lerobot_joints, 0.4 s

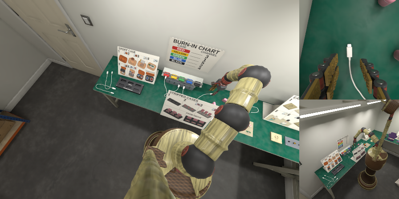R joints 17 68 9 69 0 34 52, 704 -211 54, -1 0 -100, -94 -35 1, 43. Torso joints 428. Base. Camera 35 208 1093, 33 13 -93, 35 -94 0
{"j1.pos": 17.4, "j2.pos": 67.7, "j3.pos": 9.2, "j4.pos": 68.8, "j5.pos": -0.3, "j6.pos": 34.3, "j7.pos": 52.1, "grip.pos": 32, "t1.pos": 428.0, "forward.pos": 0.0, "left.pos": 0.0, "turn_left.pos": 0.0}

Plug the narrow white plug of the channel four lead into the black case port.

{"j1.pos": 17.6, "j2.pos": 71.2, "j3.pos": 9.6, "j4.pos": 66.1, "j5.pos": 0.2, "j6.pos": 32.7, "j7.pos": 52.2, "grip.pos": 17, "t1.pos": 428.1, "forward.pos": 0.0, "left.pos": 0.0, "turn_left.pos": 0.0}
